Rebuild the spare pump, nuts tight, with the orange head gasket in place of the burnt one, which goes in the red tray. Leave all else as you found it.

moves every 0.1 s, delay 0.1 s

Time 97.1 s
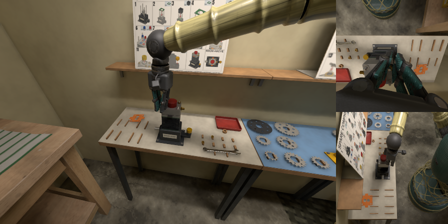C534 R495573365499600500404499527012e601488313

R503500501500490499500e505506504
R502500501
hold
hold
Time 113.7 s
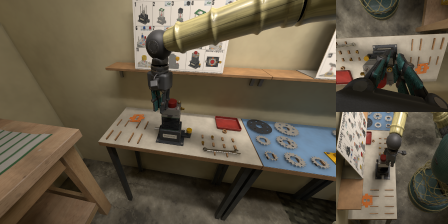C534 R492573366500600500424500565019e593481309

R494500508500551500500e470477481
R496499509500550500500e469477480
R498499509500550500500e469479480
R500500509500551501500e469480479
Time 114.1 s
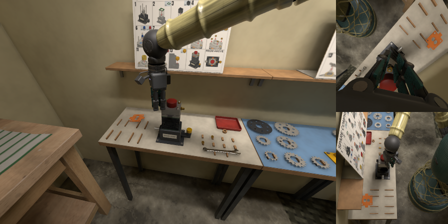C534 R490573370500600500490500599019e579471301

R501500509500547501500e470483480
R501499505500529500500e480489487
R500500501500507500481e496497497
R500501496500480500500
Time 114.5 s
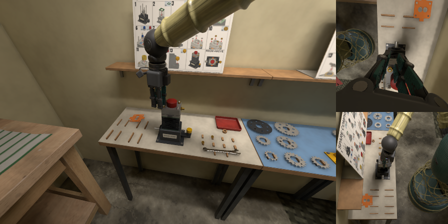C534 R491573372500600500543500590019e571467296

R499500491500459499500e527515516
R500500489501450499500e534520521
R502500489500448500500e535522521
R504500490499448500500e534523521
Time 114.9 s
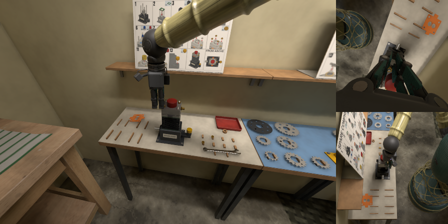C534 R490573369500600501486499599012e583474303

R506499491499449500500e533525521
R507499492499449500500e532526520
R508499494500449500500e530527519
R509499496500448500500e528527518
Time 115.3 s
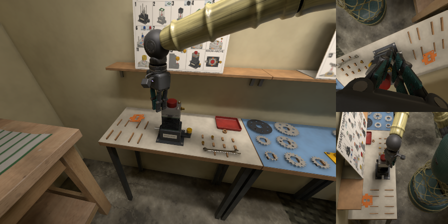C534 R492573365500600500421500562012e597484311

R509499498500452499500e524526517
R506499499500470499500
R502499501500493500510
R496499502500519500507
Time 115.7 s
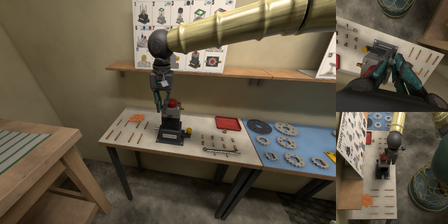C534 R495573364500600500401500511012e603491316

R492500503500540500500e480478487
R490500503500549499500e475475485
R492499505500551500500e473475483
R494499507500551500500e472475481
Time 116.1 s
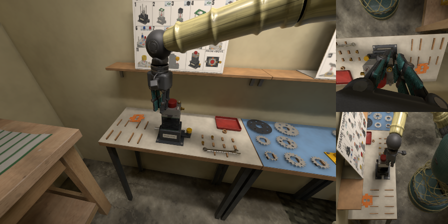C534 R492573366500600500424500565019e593481310

R495499508500550500500e470477481
R496500509500550500500e470478481
R497500509500551500500e469479480
R500500509500551501500e468480479
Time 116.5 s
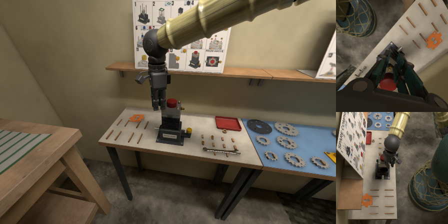C534 R491573370500600500490500600019e580471302

R501499508500547500500e470483480
R501499505500529500500
R500500501501506500481
R500501496501480500500
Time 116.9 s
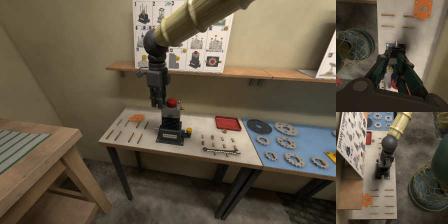C534 R491572372500600500543500590019e572467296

R499500492500459500500e527514517
R500500489500450499500e534520522
R501499489500449500500e534522522
R503499490500449500500e533523521
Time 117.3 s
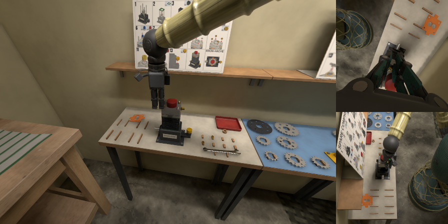C534 R490573369500600501485499599012e584474304

R505499491499449500500e532524520
R507499492499449500500e530526520
R508499494500449500500e529527519
R509499495500450499500e527527518
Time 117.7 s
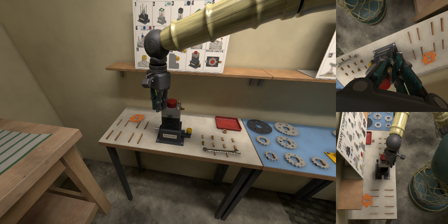C534 R493573366500600500420499561012e597485312

R509499497500453499500e523525516
R506499499500471500500e513515509
R501499500500493500510e502503502
R496499501500520499507e489489494
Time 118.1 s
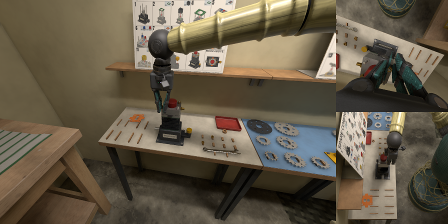C534 R495573364499600500401499510012e603491316

R492499503500541500500e479478487
R490499504500550500500e474474484
R491499505499552500500e472474483
R493500507499552500500e471475482
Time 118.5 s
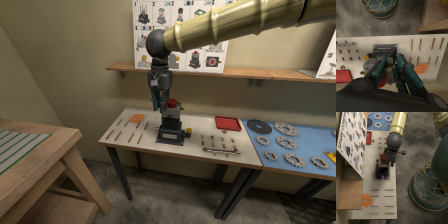C534 R492573366500600500424500565019e593481310

R495500508500550500500e471477481
R496500508500550500500e471478480
R498500508500551500500e470479480
R500500509500551500500e469480479
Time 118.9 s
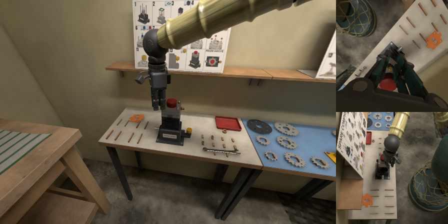C534 R490573369500600499490501600019e580472302

R501499509500547500500e470482480
R501499506501529500500e481489487
R500500501501506500481
R500500496500480500500
